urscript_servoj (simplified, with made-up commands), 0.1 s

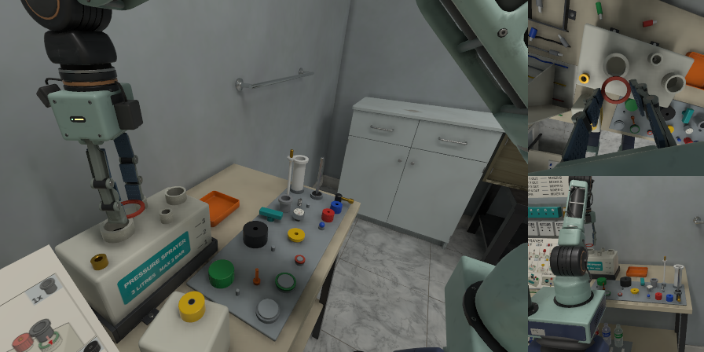R joints -3 39 15 72 -10 71 -12, 603 123 985, -1 -1 -100, 52 -86 0, 52. Torso joints 313. Base. Camera 224 315 1232, 44 -76 -47, -86 -51 3
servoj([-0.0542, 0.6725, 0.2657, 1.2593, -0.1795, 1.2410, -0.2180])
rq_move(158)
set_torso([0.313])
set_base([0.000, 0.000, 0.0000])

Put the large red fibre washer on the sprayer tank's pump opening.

servoj([-0.0814, 0.7651, 0.2561, 1.1246, -0.1929, 1.2701, -0.2121])
rq_move(167)
